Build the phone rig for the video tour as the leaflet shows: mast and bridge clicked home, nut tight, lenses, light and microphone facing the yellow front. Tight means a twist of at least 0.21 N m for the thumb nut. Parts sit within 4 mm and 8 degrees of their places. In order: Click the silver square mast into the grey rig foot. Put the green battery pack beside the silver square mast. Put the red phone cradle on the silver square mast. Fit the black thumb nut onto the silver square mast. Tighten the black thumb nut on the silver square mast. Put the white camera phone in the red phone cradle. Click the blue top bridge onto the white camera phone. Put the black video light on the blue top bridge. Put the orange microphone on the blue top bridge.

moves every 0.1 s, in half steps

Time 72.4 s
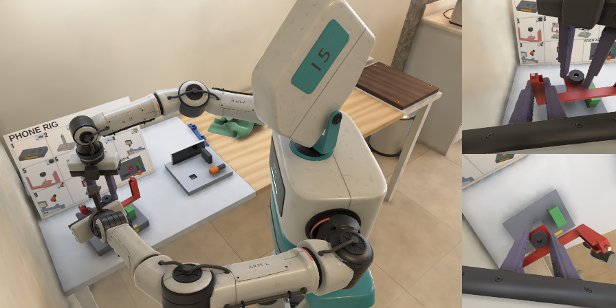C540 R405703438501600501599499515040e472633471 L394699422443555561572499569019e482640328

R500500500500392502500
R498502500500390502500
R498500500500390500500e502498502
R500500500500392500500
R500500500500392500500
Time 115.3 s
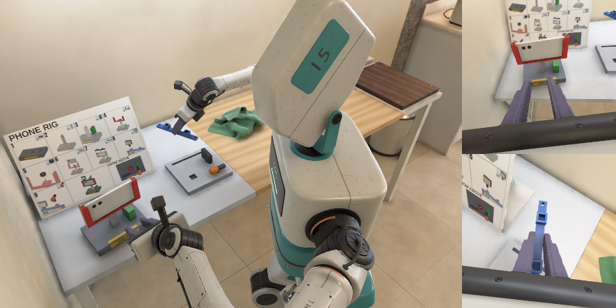C540 R445702527451583525544499590017e541651551 L437685400443555561572499569033e509632293

R461462402500464500500
R461462400500464500500
R461462400498464500500e441466485 Le500502500
R463462400498464500500
R461458402500464500500
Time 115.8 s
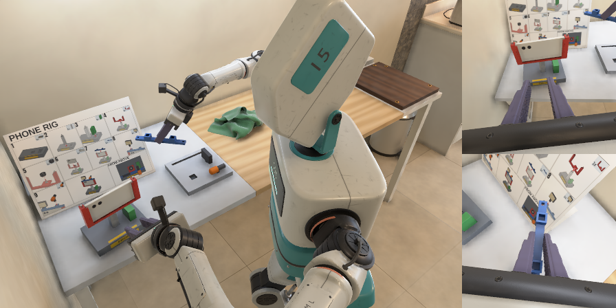C540 R435692499445583507512499599017e524643548 L438685400443555561572499569033e509632293

R463462400500464500500
R463462400500464502500
R463462400498464502500
R463462400498464500500e442464459
R465462400500464500500
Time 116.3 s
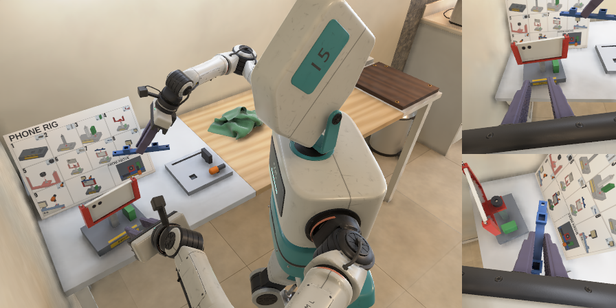C540 R425682472447584489478500598017e507634538 L437685400442555561572499569033e509632293

R465464400500464502500
R465468400498464500500
R463472398498464500500
R463478398500464502500
R467492402500466502500
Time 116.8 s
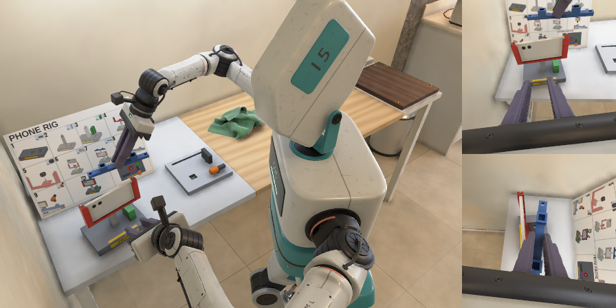C540 R415674444454584472447499585017e491629523 L437685400443555561572499569033e509632293

R471506412500470502500e457500444
R479524441498476502500e472510464
R490536469498482502500
R497528490
R500510498500498500500
